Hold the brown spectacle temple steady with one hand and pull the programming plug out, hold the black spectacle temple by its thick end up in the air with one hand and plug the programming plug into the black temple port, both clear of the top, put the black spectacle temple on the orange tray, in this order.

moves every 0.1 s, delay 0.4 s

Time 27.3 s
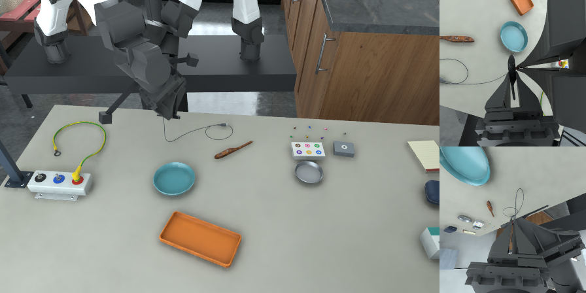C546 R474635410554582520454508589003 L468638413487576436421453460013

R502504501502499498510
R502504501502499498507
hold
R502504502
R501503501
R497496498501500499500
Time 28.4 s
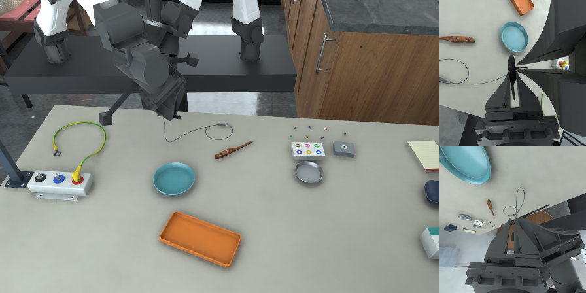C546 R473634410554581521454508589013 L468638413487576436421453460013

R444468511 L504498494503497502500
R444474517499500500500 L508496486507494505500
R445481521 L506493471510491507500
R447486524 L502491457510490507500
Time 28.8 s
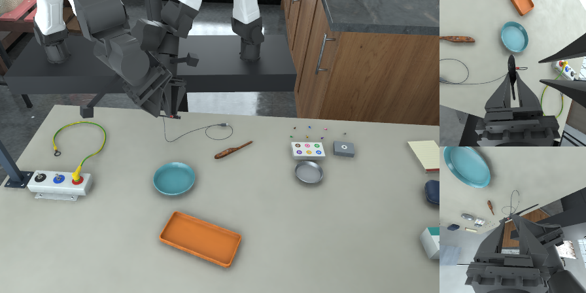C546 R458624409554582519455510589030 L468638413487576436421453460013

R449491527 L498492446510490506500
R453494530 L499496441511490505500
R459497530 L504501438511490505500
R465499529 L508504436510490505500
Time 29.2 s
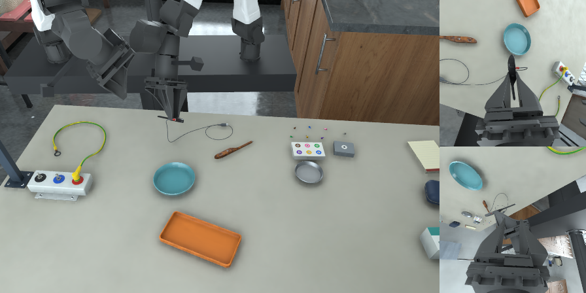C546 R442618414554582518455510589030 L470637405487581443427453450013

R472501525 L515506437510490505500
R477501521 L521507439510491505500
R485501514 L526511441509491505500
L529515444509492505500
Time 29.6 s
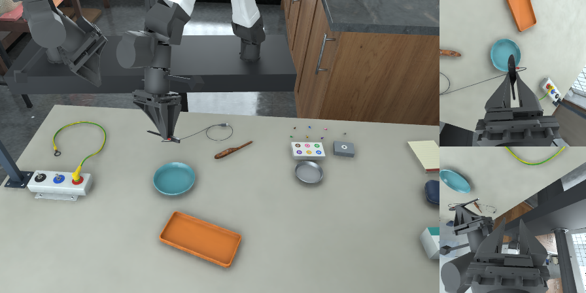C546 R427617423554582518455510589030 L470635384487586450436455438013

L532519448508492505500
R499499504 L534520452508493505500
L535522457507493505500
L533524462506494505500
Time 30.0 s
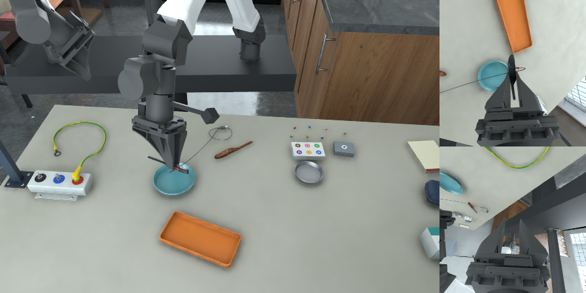C546 R421618428554582518455510589030 L478638361486590458447457427013

L528525470505495504500
L521526477504496503500
L513525485
L507523490501499501500
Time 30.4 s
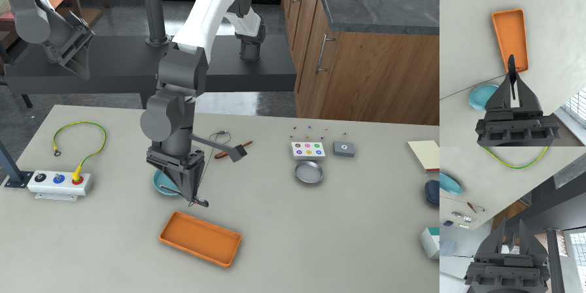C546 R421618428554582518455510589030 L489644347483591462455459421013

L504517496
hold
hold
hold
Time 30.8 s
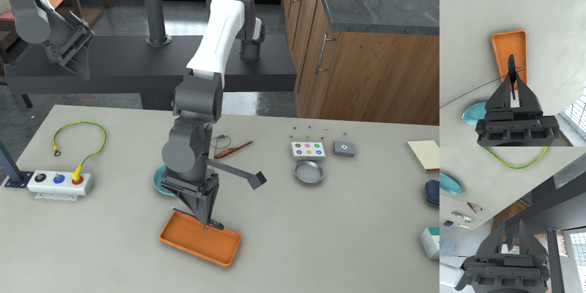C546 R421618428554582518455510589030 L493651342483592464458460418013

hold
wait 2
L502512496
L504519494
L505522492
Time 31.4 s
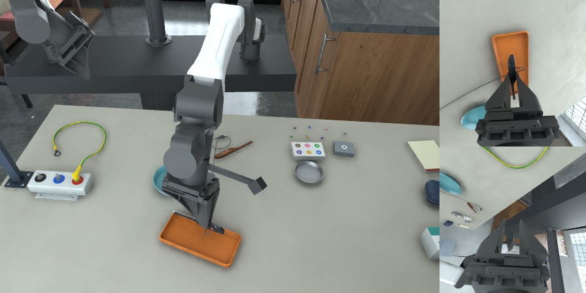C546 R421618428554582518455510589030 L493652342483592464458460418013

L505521492
L504516492
L503512493
L502508494
hold
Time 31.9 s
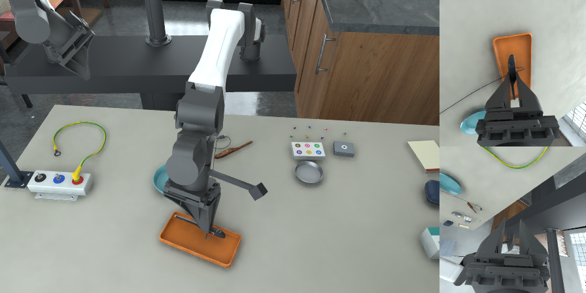C546 R421618428554582518455510589030 L494657341483592465458461418013

hold
hold
L501508498501500501510
L501508498501500501508
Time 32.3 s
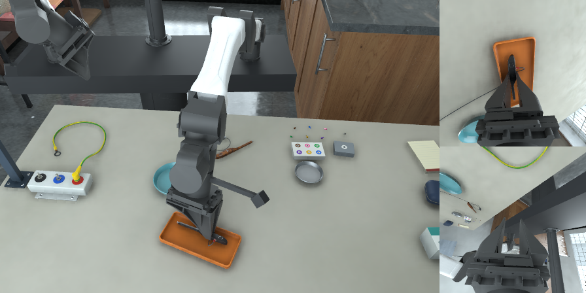C546 R421618428554582518455510589030 L495659339482591464458460419013

L502508500
L503511503502500500500
L503506503502500500509
L502496505
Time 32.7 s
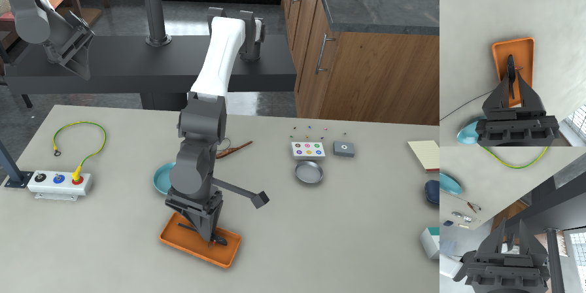C546 R421618428554582518455510589030 L494658338482591462459458419021

L502481507
L502465510501500500500
L502450513
L502440516
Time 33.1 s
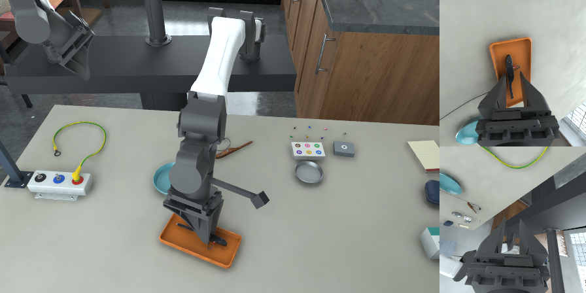C546 R421618428554582518455510589030 L494658339482591463459458419030

L504443522
L506454527
L507468530499499500500
L507479528
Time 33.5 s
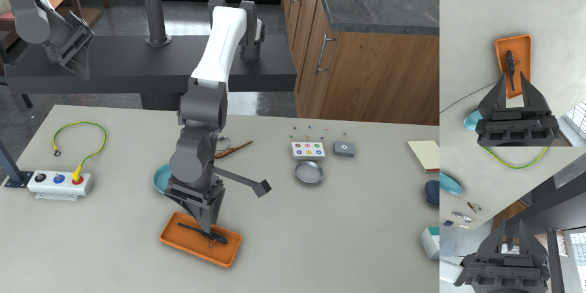C546 R421618428554582518455510589030 L494647343482592465458460418030

L505487521
L502491512
L500492505498500500500
hold
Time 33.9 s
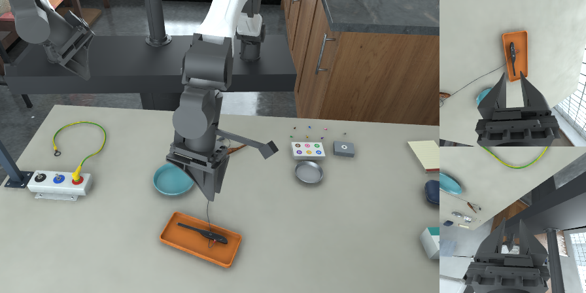C546 R421618428554582518455510589030 L497635353482592464459460418030

hold
hold
hold
L499492499
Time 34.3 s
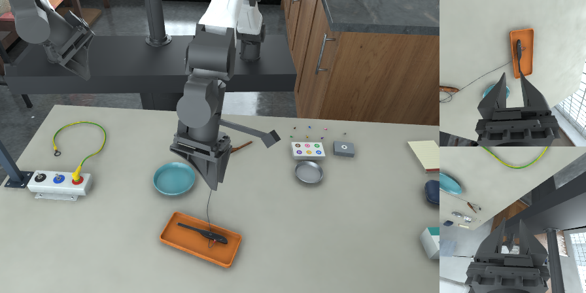C546 R421618428554582518455510589030 L498635355483592464459460418030

hold
hold
hold
hold
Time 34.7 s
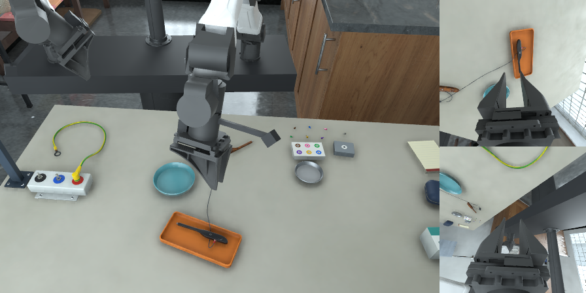C546 R421618428554582518455510589030 L498635355483592464459460418030

hold
hold
hold
hold
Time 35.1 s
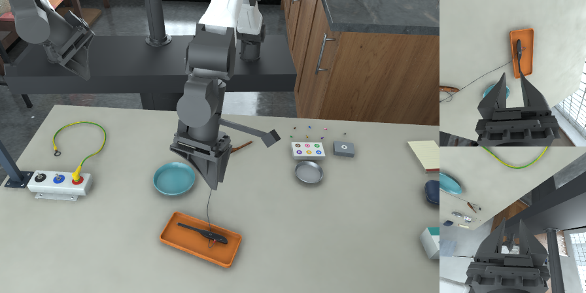C546 R421618428554582518455510589030 L498635355483592464459460418030

done
